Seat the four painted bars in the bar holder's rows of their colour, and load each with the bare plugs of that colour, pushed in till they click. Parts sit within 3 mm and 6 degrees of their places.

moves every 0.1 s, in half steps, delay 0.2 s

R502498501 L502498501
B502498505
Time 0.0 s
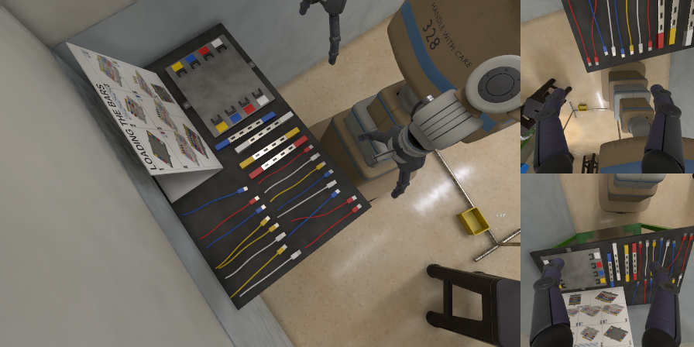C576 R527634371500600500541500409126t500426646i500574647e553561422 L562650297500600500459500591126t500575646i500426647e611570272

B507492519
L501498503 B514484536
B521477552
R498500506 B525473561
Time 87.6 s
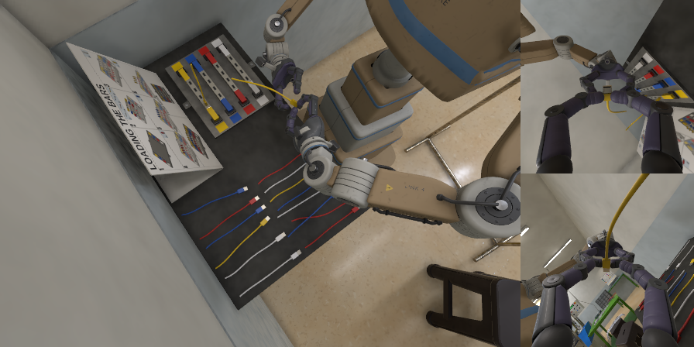C576 R514661345511457411454578457036t500473646i500526646e540663448 L517659340484541590454578457007t500513631i500488630e584609267

R506488489512500502500i500496500
R504490493510500503500t500505500i500496500
R502494496i500496500
Rt500505500i500496500
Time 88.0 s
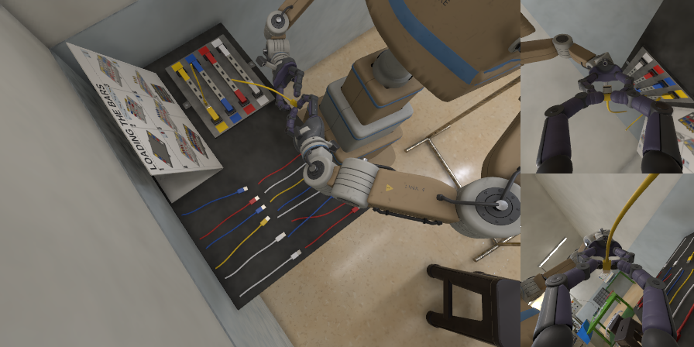C576 R514660343512463408454580462028t500478646i500523646e541664449 L517659339484541590454578457007t500513631i500488630e584609267

Rt500505500i500496500
Rt500505500i500496500
Rt500505500i500496500
Rt500499500i500496500
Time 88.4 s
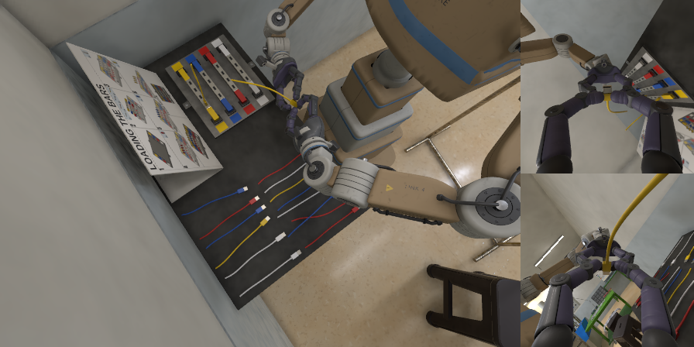C576 R514659342512465407453580463018t500484646i500518646e541664449 L517659339484541590454578457007t500513631i500488630e584609267

Rt500499500i500496500
R501496503501500498500i500496501
Ri500496500
R502496501500500500500t500505498i500494497
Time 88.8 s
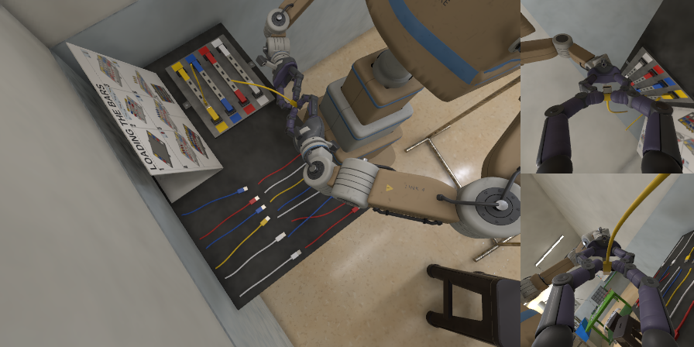C576 R514659342512465407453580463012t500485646i500514646e542664449 L517659339484541590454578457007t500513631i500488630e584609267

Rt500515494i500480490
Rt500524488i500468481
Rt500525486i500465478
Ri500465478
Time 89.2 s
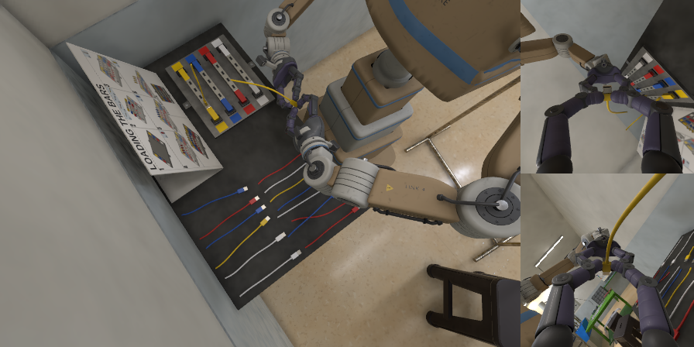C576 R514659342512465407454581464008t500487645i500512646e542664449 L517659339484541590454578457007t500513631i500488630e584609267

R503498504t500524487
hold
Ri500464478
hold
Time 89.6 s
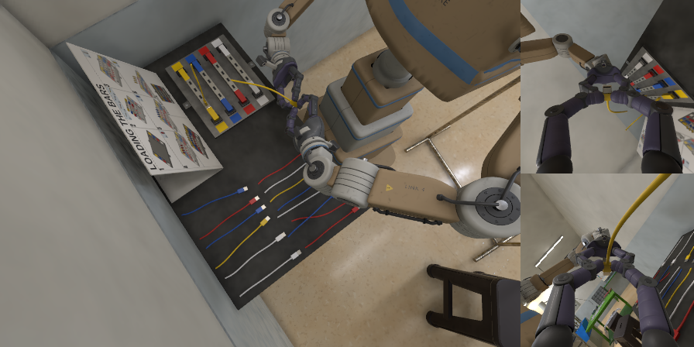C576 R514659342512465407454581464007t500488645i500512646e542664449 L517659339484541590454578457007t500513630i500488630e584609267

Lt500495497
Lt500498499i500504498
Lt500501500i500499500
Lt500503500i500497500
Lt500505500i500495500
Lt500505500i500495500
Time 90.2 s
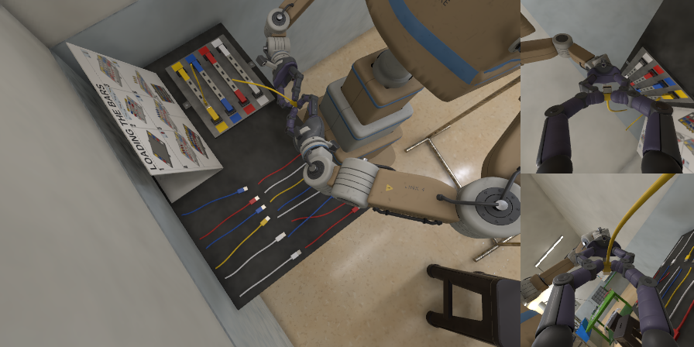C576 R514659342512465407454581464007t500488645i500512646e542664449 L517659339484541590454578457008t500513631i500488630e584609267

hold
hold
hold
hold
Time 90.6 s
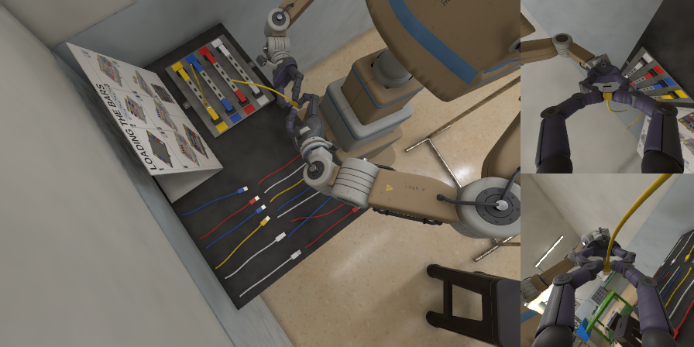C576 R514659342512465407454581464007t500488645i500512646e542664449 L517659339484541590454578457019t500518630i500483630e584609267

hold
R501498507 L504496497
R500502513 L505492491
R490508528505504503500 L504492475496496498500
R474516545511510508500 L502494454492488498500
R458520550521518516500e500498556 L496504439484476496500
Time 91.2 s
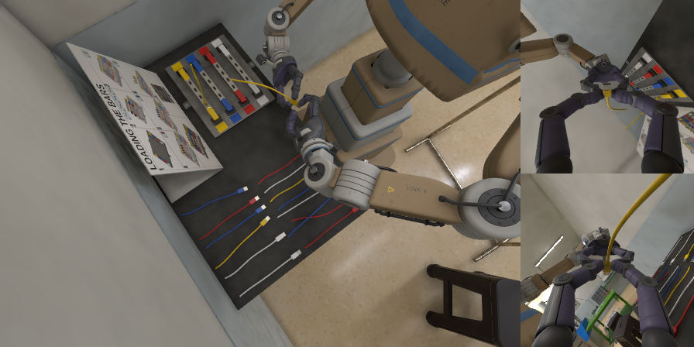C576 R514660344512465407453581464007t500488645i500512646e542664450 L518659338484541590454578457019t500518630i500483630e585608266

R444522547534526522500 L490518432474464493500
R437522539539530525500 L486528432469456491500e536478478
R432522539541532526500 L482534430465454489500
R432522539539532525500 L480534431465454489500
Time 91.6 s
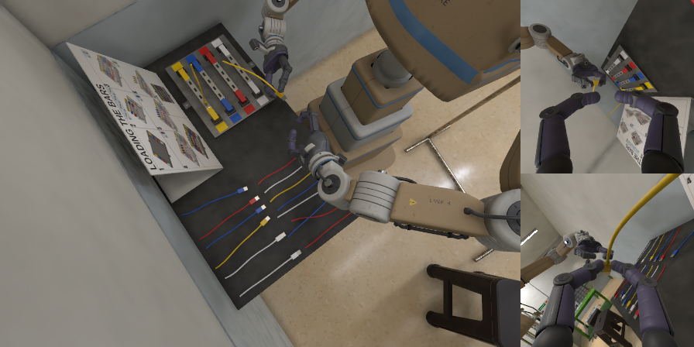C576 R504665353501484401440579487007t500488645i500512646e543664461 L515662324469554579468572438019t500518630i500483630e591605262

R431522541541534526500 L480534431464452490500
R432522539541534526500 L480534433466452491500
R436522537539532525500 L482534434466454491500
R433522537541534526500 L480536433464454490500
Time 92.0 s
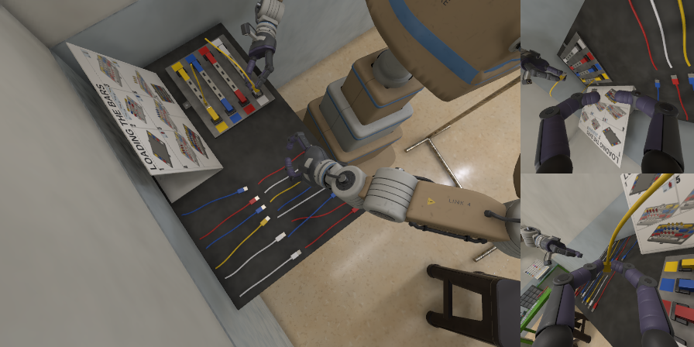C576 R489671361478511403428565524007t500488645i500512646e543663469 L511670309452572549498555417019t500518631i500483630e596602259

R434522536541534526500 L479534433465454489500
R435524534539532525500 L478534434467454490500
R432524535541532526500 L478536434464452490500
R433526533541534526500 L479538433464452490500
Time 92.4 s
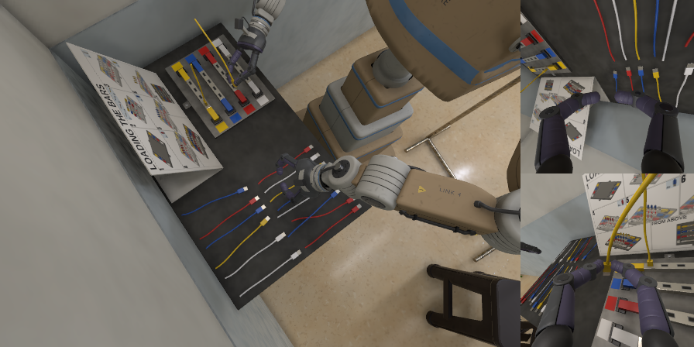C576 R474677369453531418427539557007t500488645i500512646e544663470 L506678293447584514530534411019t500518631i500483630e592601261

R435528529537532524500e494506459 L478540434464454490500e426512561
R437536517531526518500e486502454 L480552442469460491500e428524569
R439544500524518515500e477498445 L484568453474466493500e436544571
R451546486513512509500e476496442 L492574471482478495500
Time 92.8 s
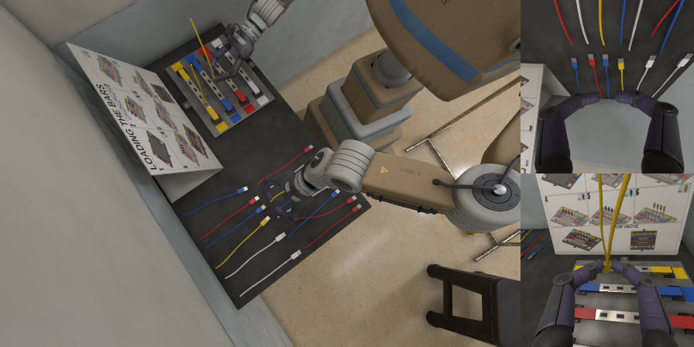C576 R459684376431541441438509578007t500488645i500512646e544664464 L501687278454586477559510420019t500518631i500483630e579603270

R460542477506506505500 L498570487490488497500
R473530479 L501552498496496500500
R485520485 L504536502
R495510493 L504518502
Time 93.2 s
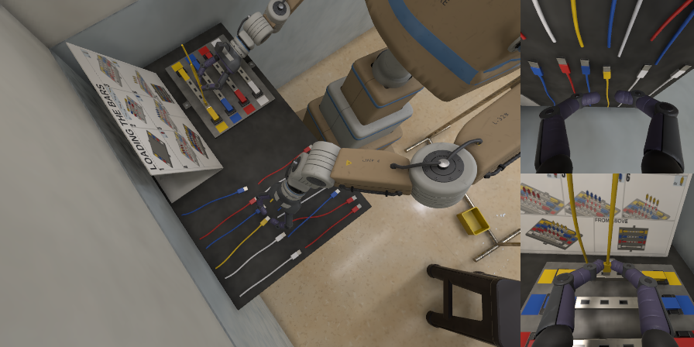C576 R448694374425542449444499583007t500488645i500512646e539663454 L499702271462584462570500429019t500518631i500483630e570612281

hold
hold
hold
hold
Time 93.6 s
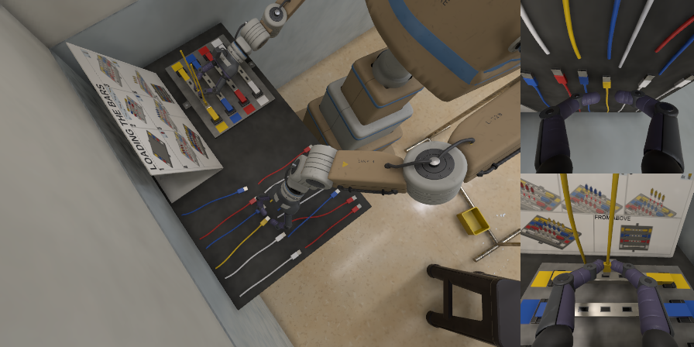C576 R446696372425542449444499583007t500488645i500512646e538662451 L499706271461584462570500429019t500518631i500483630e570615283

R503500499499502502500 L502500501
R503502499497502505500 L500506500
R503504499 L498514499500502500500
R502504501 L496518498500504500500
R503504499 L499520497
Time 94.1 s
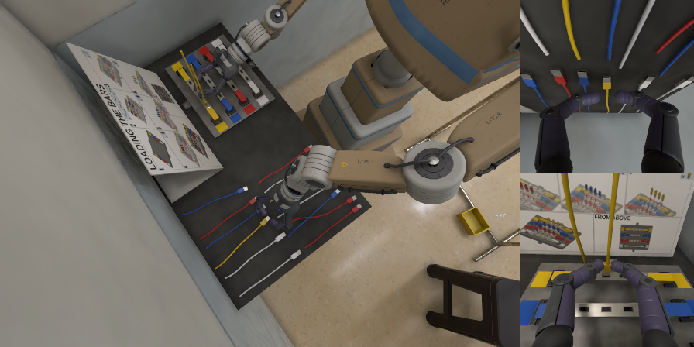C576 R446696372424540450444498583007t500488645i500512646e538663450 L499706271461584462570500429019t500518631i500483630e570616284

R503504499 L499518497
R502506501 L501510498
R502506501 L502504501
L504500502
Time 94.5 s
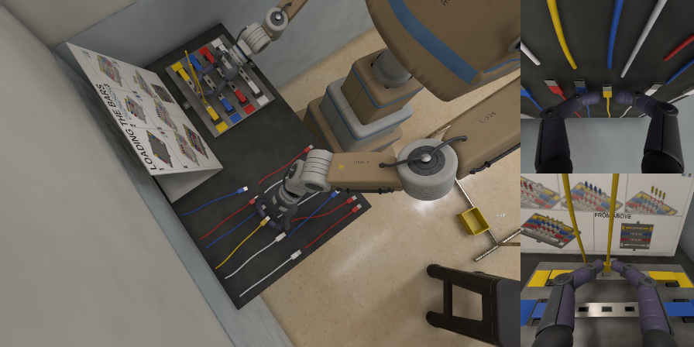C576 R446698372423539450445498583007t500488645i500512646e538663450 L498711270461584462569500428019t500518631i500483630e569619286

Lt500499500
hold
Li500499501
R502500501 Lt500494500i500504501
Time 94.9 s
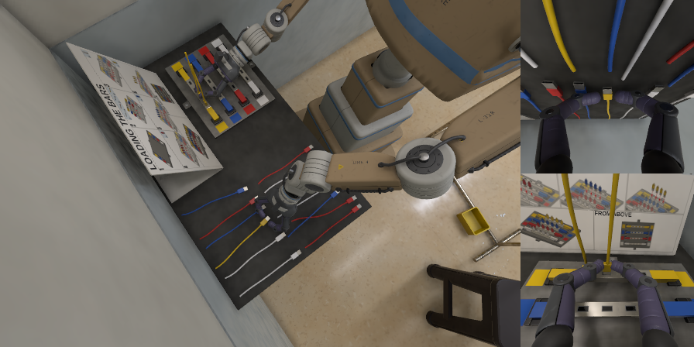C576 R446699372423539449445498583007t500488645i500512646e538663449 L498712270461584462569500428018t500518631i500483630e569620286

R502504501 L504502502t500495500
R502508501 Lt500495500i500504501
R502510501 Lt500497499i500504500
R501512503 Lt500501499i500500501
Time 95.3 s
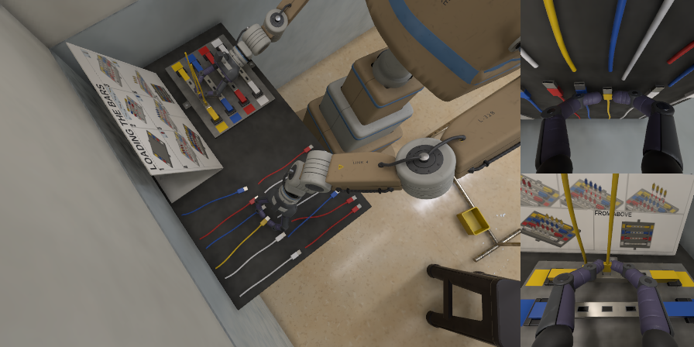C576 R446699372423539449445498583007t500488645i500512646e538663449 L498712271460584462569500428011t500514631i500486630e569620286

R503514504 Lt500499498i500504498
R504516502
L503502499t500497499i500505498
hold
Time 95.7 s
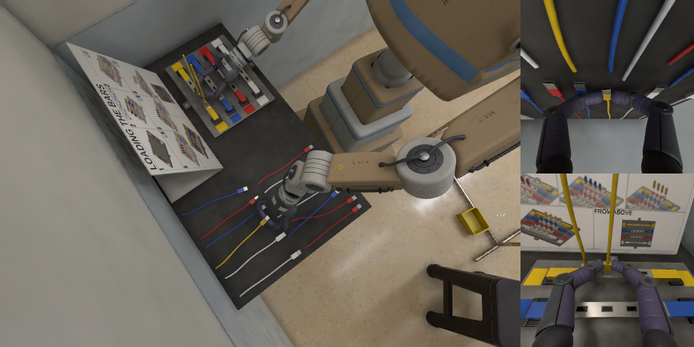C576 R446700372423538449444499583007t500488645i500512646e538662448 L498712271460584463569500428009t500513630i500487630e569620286

R503506504
hold
hold
Rt500522488i500466479
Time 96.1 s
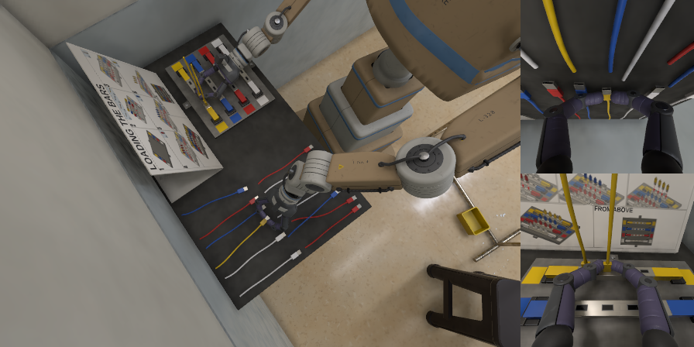C576 R446701372423539449444499583007t500488645i500512646e538662448 L498712271460584463569500428008t500513629i500487629e569620287

R504500502t500511495i500482492 L504494502
R503496504t500499500i500500501 L504484502
R501496503t500498500i500502500 L504464502
R502494505t500496500i500504500 L505446503t500496498i500506498
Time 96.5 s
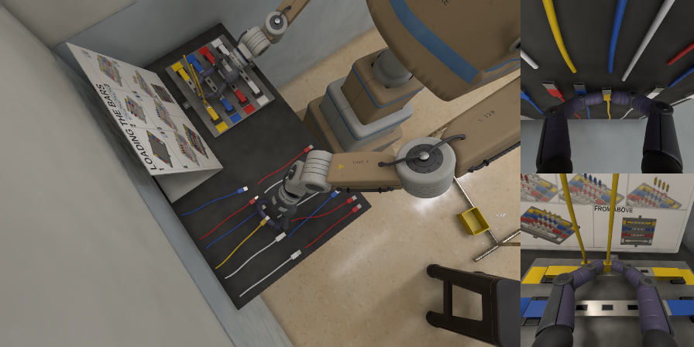C576 R446701372423539449445499583007t500488645i500512646e538663448 L498712271461584462569500428008t500512630i500488630e569619286

R508488511t500488500i500512499 L507428504i500506497
R515480519t500486500i500513500 L507418508502504501500t500495497i500507497e506446471
R533470528498500499500i500510500 L511418522508510502500t500494497i500508496
R548464529495496497500t500495501 L516424533516518504500t500494496i500509495
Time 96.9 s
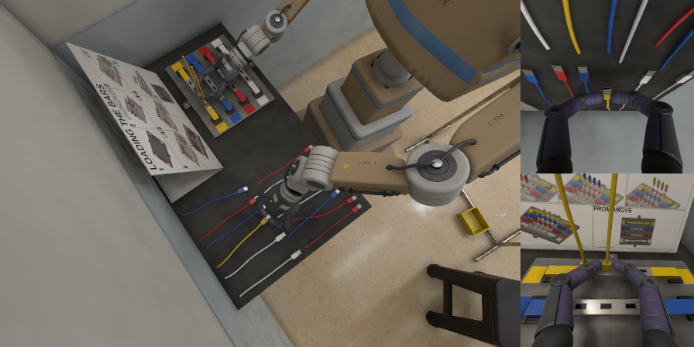C576 R446700373423540450444498583017t500482645i500516646e539663450 L498702271460584462569500428008t500512630i500488630e571613281

R560460515482488491500t500500501e521502558 L521438547523528508500t500493496i500510495
R565460496470478484500t500502501e512496560 L524454558527536509500i500511494
R568462481463470481500e505492552 L525460565530540511500t500492495i500512493
R567466476461468480500t500501500e498490539 L525462565532540512500i500513493
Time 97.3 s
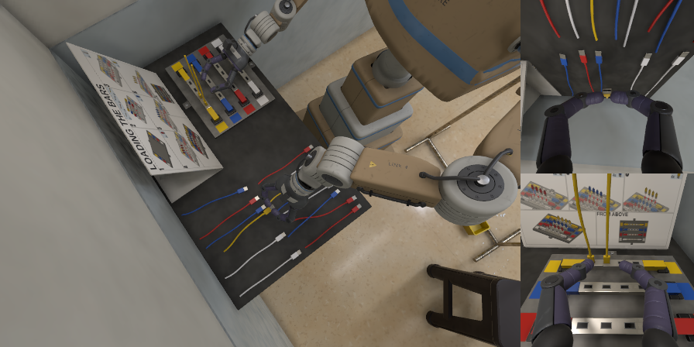C576 R457693377428539442440508580037t500472646i500526646e545665464 L501686280452585480556512418007t500512630i500488631e581602268

R566464473460466477500 L522460566532542512500
R565466475460466477500 L523462564532542512500t500491494i500514492
R565468475460466477500 L523464564532542512500t500490494i500515491
R566466473458466476500 L524462567532542512500
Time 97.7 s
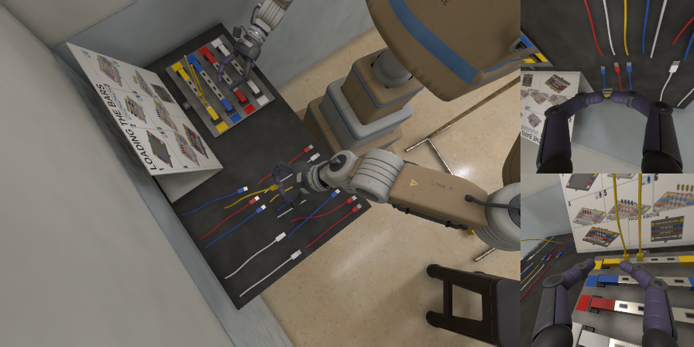C576 R470686372446530421429534562036t500474646i500526646e546663470 L506679292444583509533532411007t500512630i500488631e590601262

R564466472458468476500 L522464566532540512500t500489493i500517490
R564466472458466476500 L522462566532542512500
R564466472460466477500 L522462566531542514500t500488492i500518489
R567466472459466479500 L521464567532542512500
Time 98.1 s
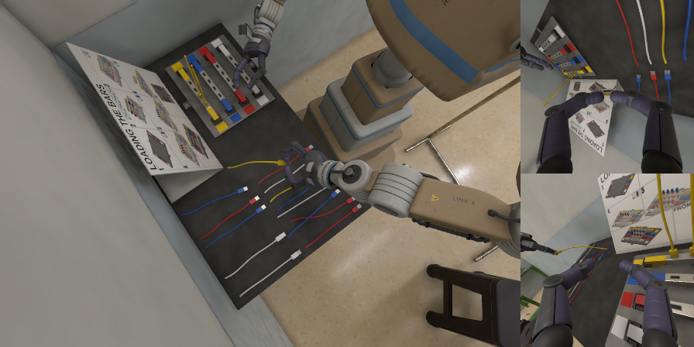C576 R484679366470512406426560532036t500474646i500526646e545663472 L510672306445572542504552415007t500512630i500488631e598603258

R565468471459468479500 L521464567532542512500
R565468471458468476500 L521464567534542513500
R565468471460468477500 L520468567532538512500
R565464466461468480500 L516472569528536512500
